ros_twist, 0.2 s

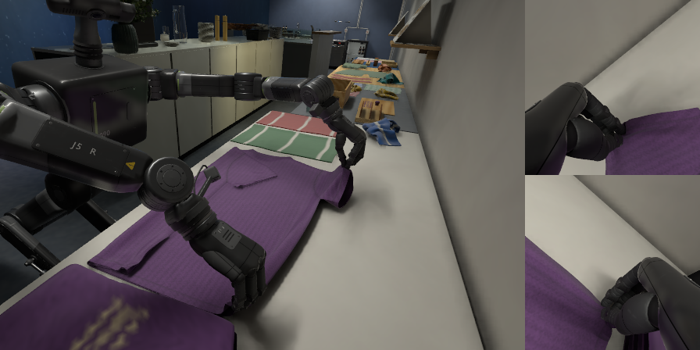R 643 -290 847, 13 -1 -99, 99 0 13, 0, tips 15 40 125, 21 52 126, 4 50 126, -13 47 122, -27 49 109. L 750 192 898, 7 0 -100, -100 1 -7, 0, tips 13 -39 124, 22 -49 125, 5 -49 125, -12 -47 122, -28 -49 109. Base. Camera 769 -609 1249, -29 84 -47, 94 35 5

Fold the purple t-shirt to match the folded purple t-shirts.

right_twist: {linear: {x: -0.031, y: 0.000, z: 0.033}, angular: {x: 0.00, y: -0.13, z: 0.00}}
right_gripper: {position: 0.000}
right_thumb: {thumb_x: 0.000, thumb_y: 0.000, thumb_z: 0.000}
right_index: {index_x: 0.000, index_y: 0.000, index_z: 0.000}
right_middle: {middle_x: 0.000, middle_y: 0.000, middle_z: 0.000}
right_ring: {ring_x: 0.000, ring_y: 0.000, ring_z: 0.000}
right_little: {little_x: 0.000, little_y: 0.000, little_z: 0.000}
left_twist: {linear: {x: -0.077, y: 0.000, z: 0.096}, angular: {x: 0.01, y: -0.04, z: 0.00}}
left_gripper: {position: 0.000}
left_thumb: {thumb_x: 0.000, thumb_y: 0.000, thumb_z: 0.000}
left_index: {index_x: 0.000, index_y: 0.000, index_z: 0.000}
left_middle: {middle_x: 0.000, middle_y: 0.000, middle_z: 0.000}
left_ring: {ring_x: 0.000, ring_y: 0.000, ring_z: 0.000}
left_little: {little_x: 0.000, little_y: 0.000, little_z: 0.000}
cmd_vel: {linear: {x: 0.000, y: 0.000}, angular: {z: 0.00}}
